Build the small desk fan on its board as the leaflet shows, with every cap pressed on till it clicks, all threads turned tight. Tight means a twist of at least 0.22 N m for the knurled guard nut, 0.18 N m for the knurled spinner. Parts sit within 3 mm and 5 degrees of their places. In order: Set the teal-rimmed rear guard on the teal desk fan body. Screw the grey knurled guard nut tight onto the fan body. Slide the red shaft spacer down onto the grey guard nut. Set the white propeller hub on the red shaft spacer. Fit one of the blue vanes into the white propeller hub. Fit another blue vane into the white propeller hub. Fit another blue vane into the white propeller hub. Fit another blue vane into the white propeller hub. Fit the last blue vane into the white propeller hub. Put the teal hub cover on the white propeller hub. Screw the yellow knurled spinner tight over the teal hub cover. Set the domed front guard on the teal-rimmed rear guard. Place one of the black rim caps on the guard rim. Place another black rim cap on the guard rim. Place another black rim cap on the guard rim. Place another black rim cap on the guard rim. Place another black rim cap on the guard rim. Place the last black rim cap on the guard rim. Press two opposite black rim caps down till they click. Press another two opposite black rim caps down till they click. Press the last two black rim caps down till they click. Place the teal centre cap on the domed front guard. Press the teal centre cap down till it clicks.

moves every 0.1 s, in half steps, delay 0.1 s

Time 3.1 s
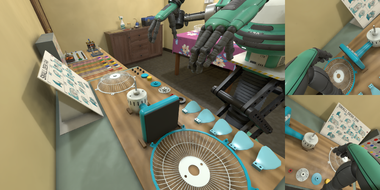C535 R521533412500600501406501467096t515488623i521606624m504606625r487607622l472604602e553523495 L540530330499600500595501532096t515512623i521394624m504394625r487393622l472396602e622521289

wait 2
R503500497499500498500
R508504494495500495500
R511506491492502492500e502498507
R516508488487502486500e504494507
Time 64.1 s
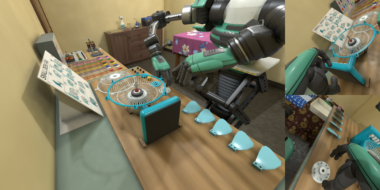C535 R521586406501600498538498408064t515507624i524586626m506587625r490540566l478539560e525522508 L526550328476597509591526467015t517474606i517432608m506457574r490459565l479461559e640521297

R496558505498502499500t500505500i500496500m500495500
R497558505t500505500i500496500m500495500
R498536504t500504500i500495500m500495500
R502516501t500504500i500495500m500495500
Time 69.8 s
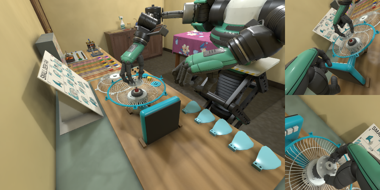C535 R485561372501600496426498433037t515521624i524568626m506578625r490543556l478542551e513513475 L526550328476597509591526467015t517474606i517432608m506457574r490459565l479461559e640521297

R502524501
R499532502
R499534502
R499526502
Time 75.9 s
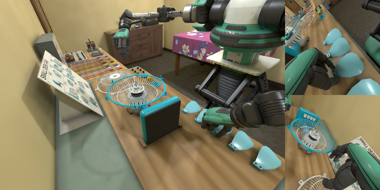C535 R471551427495597474483474405055t516511625i524582626m506582625r490541566l479539560e535516520 L554597327499600503550503413009t515470625i515436626m506457574r490459566l478461560e644531299

Lt501486495i502513496
L500496500m500500497r500500497l501500497
L500474500500496500500i502513496m500500497r500500497l501500497
L497446501501490503500m500500497r500500497
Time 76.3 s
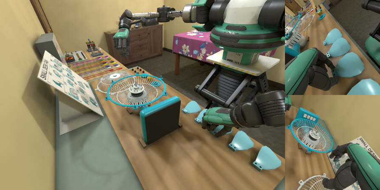C535 R471551427495597474483474405055t516511625i524582626m506582625r490541566l479539560e535516520 L554596327499600503550503413007t515469624i515437625m507456571r490460563l479461557e644531299

L491412505499476502500m500500497r500500497l500500498
L486390511500462500500m500500497r500500497l500500498
L470382521500454500500e509462495
L454388532500450500500m500500497r500499497l500499498
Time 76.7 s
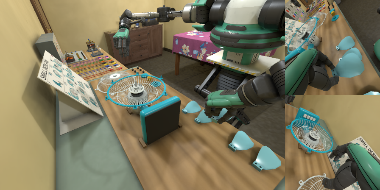C535 R471551427495597474483474405055t516511625i524582626m506582625r490541566l479539560e535516520 L552581328497600502563503422007t515469624i515437625m507456568r490460560l479461554e649526299

L434404542500448500500
L421418551500448500500m500500497
L410438560502452501500m500499498r499499499l500499499
L403450565502454501500
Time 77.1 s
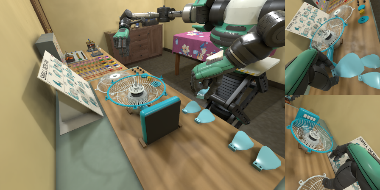C535 R471551427495597474483474405055t516511625i524582626m506582625r490541566l479539560e535516520 L538558338497600501588503453007t515469624i515437625m507456564r490459557l479460552e641521297

L400460568500456500500e379484518
L397466569500456500500r500498499l500499499e373478531
L397468569500458500500e374476543
L397470569500458500500
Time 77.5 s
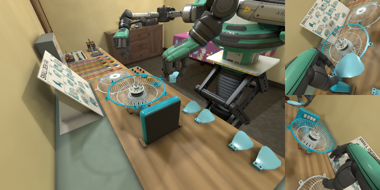C535 R471551426495597474483474405055t516511625i524582626m506582625r490541566l479539560e535516520 L520551350497600501598503478008t515469624i515437625m507455563r490458556l478459551e617518301

L395472568499456502500
L394480570499452502500
L397500569497446501500
L402524567498442499500e401486613
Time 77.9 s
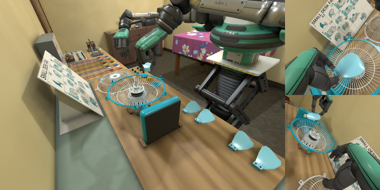C535 R471551427495597474483474405055t516511625i524582626m506582625r490541566l479539560e534516520 L498545364496600500600504509008t515469624i515437625m507455563r490457556l478458550e592514315

L424558553500442500500e422502605
L449584534499446502500
L475582515499462502500
L494562504499478502500
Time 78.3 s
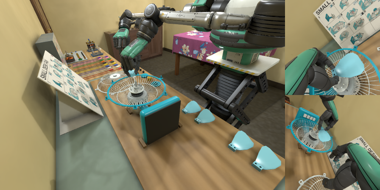C535 R471551427495597474483474405055t516511625i524582626m506582625r490541566l479539560e535516520 L481557376497600498587503550008t515469624i515437625m507455563r490457556l478458550e575514336

L502534496
hold
hold
hold
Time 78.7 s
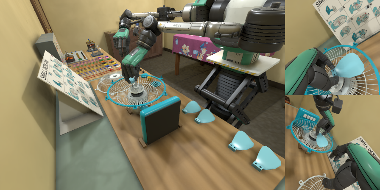C535 R471551426495597474483474405055t516511625i524582626m506582625r490541566l479539560e535516520 L481563375496600498583504555008t515469624i515437625m507455563r490457556l478458550e573518339

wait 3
L502500501
hold
hold
L501500498
hold
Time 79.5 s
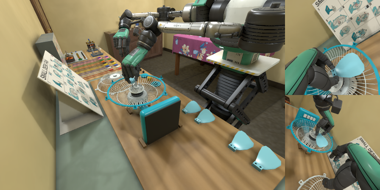C535 R471551427495597474483474405055t516511625i524582626m506582625r490541566l479539560e535516520 L481563375496600498584504555008t515469624i515437625m507455563r490457556l478458550e573518339

L503504499503500504500
L504508500507500510500
L504510500507500510500
L503510499
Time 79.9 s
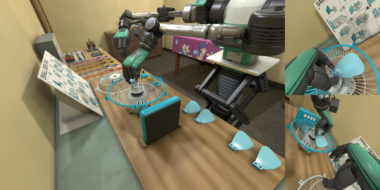C535 R471551427495597474483474405055t516511625i524582626m506582625r490541566l479539560e535516520 L482564375492600501583506555008t515469624i515437625m507455563r490457556l478458550e574519337

L502512501
L502512501
L500512500
L500512500
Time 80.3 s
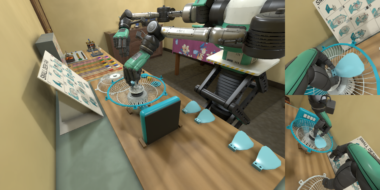C535 R471551427495597474483474405055t516511625i524582626m506582625r490541566l479539560e535516520 L482566376491600502583506555008t515469624i515437625m507455563r490457556l478458550e575520336

L500510500
hold
hold
L501500498t502490498i502511497
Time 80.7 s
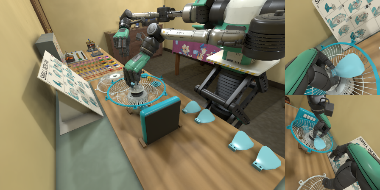C535 R471551427495597474483474405055t516511625i524582626m506582625r490541566l479539560e535516520 L482568376491600502583506555008t515469624i515437625m507455563r490457556l478458550e575521336

L501498498t501496499i501504499
Lt500501500i500499500
hold
Lt500502500i500498500
Lt500502500i500498500
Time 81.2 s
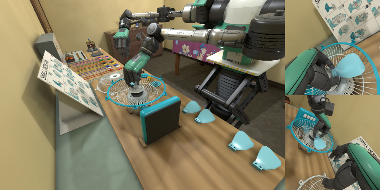C535 R471551427495597474483474405055t516511625i524582626m506582625r490541566l479539560e535516520 L482568375491600502583506555010t515470624i515435626m507455563r490457556l478458550e575521336

Lt500505500i500496500m500500501r500501501l500500501
L502490501502504501500m500501503r500501502l500501501
L504466497502512501500t500509500i500493500m500501506r500503503l501503503e508480482
L516442490500526500500t500508500i500494500m500501507r500502505l500501503
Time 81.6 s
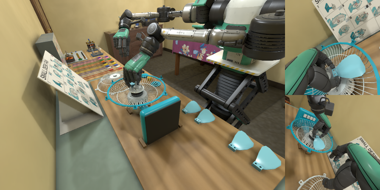C535 R471551427495597474483474405055t516511625i524582626m506582625r490541566l479539560e535516520 L482567375491600502584506554016t515474624i515432625m507456564r490457557l478458551e575521336

L551434471498552499500t500505500i500495500m499500506l500500505
L587444455499570497500m499500505l501501505
L612470440499574497500r500500502l501500503
L620496437499570497500r500500502l500500502e625508398
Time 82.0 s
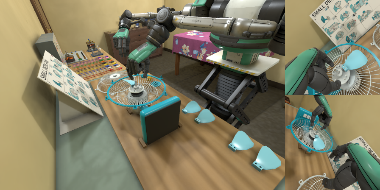C535 R471551427495596474483474405055t516511625i524582626m506582625r490541566l479539560e535516520 L491556370493600503597506525026t515481624i515425626m506456572r490460561l478460557e586517321

L623516436499564497500r500500502l500500502e633512414
L620524437499562497500r500500502e636514431
L619530439499562497500r500500502
L617538440499562497500r500500502
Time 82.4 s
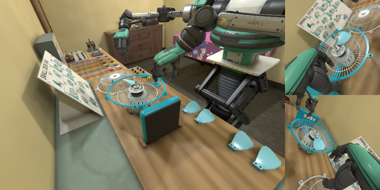C535 R471551427495597474483474405055t516511625i524582626m506582625r490541566l479539560e535516520 L516557357495600504598506479026t515481624i515425626m506457574r490460564l478461559e612519303

L611554442498566499500
L600572447498570499500
L579594460498572499500
L555602473498566499500
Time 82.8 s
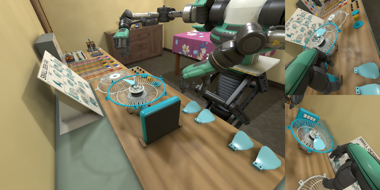C535 R471551427495597474483474405055t516511625i524582626m506582625r490541566l479539560e535516520 L538568346497600503578505437026t515481624i515425626m506457574r490460566l478461559e635523298

L531588486501548498500
L513560495501530498500
L505530498500514500500
hold
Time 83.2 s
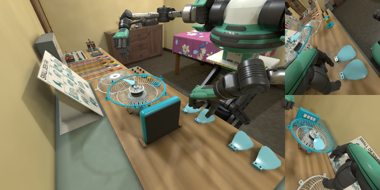C535 R471551427495597474483474405055t516511625i524582626m506582625r490541566l479539560e535516520 L546585342498600504551504414026t515481624i515425626m506457574r490460566l478461559e637529299

hold
hold
hold
hold
L497498501
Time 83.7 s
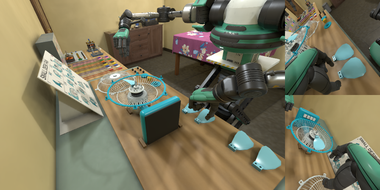C535 R471551427495597474483474405055t516511625i524582626m506582625r490541566l479539560e535516520 L546586342498600504550504413026t515481624i515425626m506457574r490460566l478461559e637530299

Le494492499
hold
hold
hold
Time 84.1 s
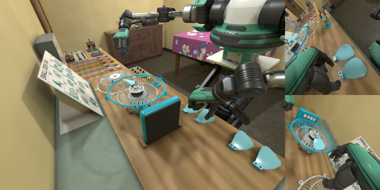C535 R471551427495597474483474405055t516511625i524582626m506582625r490541566l479539560e535516520 L545586342498600503549504413026t515481624i515425626m506457574r490460566l478461559e636529299

L499530502t500499500i500501500
L497558505498500499500t500495500i500505500
L499560506
L498536504t500495500i499505500
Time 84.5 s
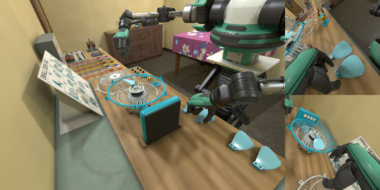C535 R471551427495597474483474405055t516511625i524582626m506582625r490541566l479539560e535516520 L545592342498600503550504413024t515480624i515426626m506457574r490460566l478461559e635531299

L500516500t500496500i499505500
Lt500496500i500506500
L500500500t500496500i500506500
Lt500495500i501506500
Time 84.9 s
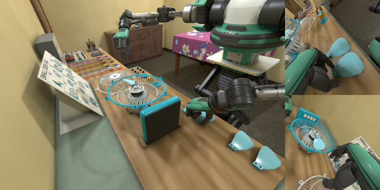C535 R471551427495597474483474405055t516511625i524582626m506582625r490541566l479539560e535516520 L545597342498600503549503413014t515474624i515433626m506457574r490460566l478461559e634533299

Lt500495500i501506500
Lt500495500i501507500
Lt500497499i500504499
Lt501492497i501508497m500500499r500500499l501500499
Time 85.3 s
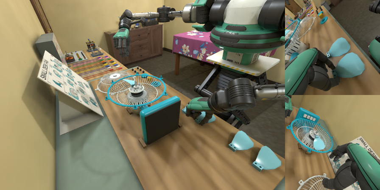C535 R471551427495597474483474405055t516511625i524582626m506582625r490541566l479539560e535516520 L545597342498600503550503413010t515472625i516438627m506456574r490460566l478461559e634533299

L500496500t501487496i501512495m500500497r500500497l501500497
L500472500t501485496i502512496
L497440501502496501500t501486496m500500497r500500497
L489404506500490500500m500500497r500500497l500500498
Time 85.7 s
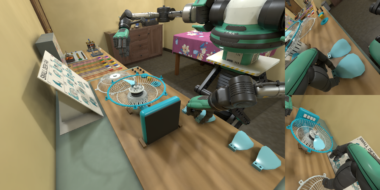C535 R471551427495597474483474405055t516511625i524582626m506582625r490541566l479539560e535516520 L545593342498600503550503413009t515471624i516439625m506456571r490460563l479461557e635532299

L478384514500486500500m500500497l500500498e492462494
L457382526500484500500m500500497r500500497l500499498e466464497
L436398538500482500500e439470502
L414424550501482498500i501513496m500500497r500499497l500499498
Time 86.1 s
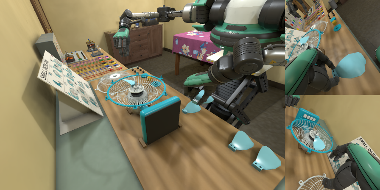C535 R471551427495597474483474405055t516511625i524582626m506582625r490541566l479539560e535516520 L540573345498600503557504418008t515470624i516439626m506456568r490460560l479460555e633525298

L399444556500484500500
L391466564500486500500m500500497r500499498l500499498
L388480565499486502500e390488546
L387492566499486502500m500499498r499499499l500499498e392486556
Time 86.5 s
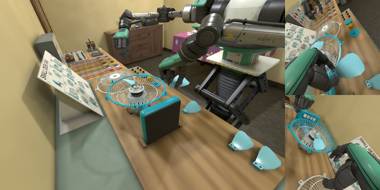C535 R471551427495597474483474405055t516511625i524582626m506582625r490541566l479539560e534516520 L518560358499600503567503426008t515470624i515439626m506456565r490459557l478459552e612522303

L387496566499484502500e400486563
L391502564499484502500
L403506556499486502500r500499499
L437518537
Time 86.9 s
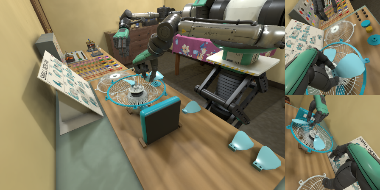C535 R471551427495597474483474405055t516511625i524582626m506582625r490541566l479539560e535516520 L498559370499600503574503432009t515470624i515439626m506455563r490458557l478458551e591520316

L469524519500494504500
L490518502
L498506499
L501502498
